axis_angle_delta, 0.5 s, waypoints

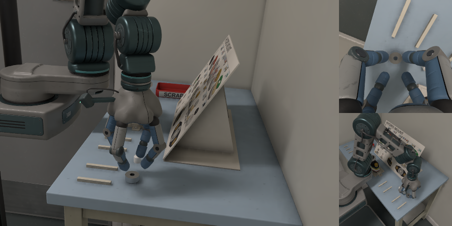R 389 -236 62, 0 1 -100, 40 92 1, 42, tips 0 -31 158, 31 0 157, 0 30 157, -31 0 158. Base. Camera 476 -888 430, -2 93 -37, 100 5 7

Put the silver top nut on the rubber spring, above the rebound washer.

position: 0.1 0.0 -3.9; rotation: -0.70 -0.72 0.01 0.6; gripper: 4.2; thumb: 0.0 0.0 0.0; index: -0.1 0.0 0.0; middle: 0.0 0.0 0.0; ring: 0.0 0.0 0.0
base: 0.0 0.0 0.0
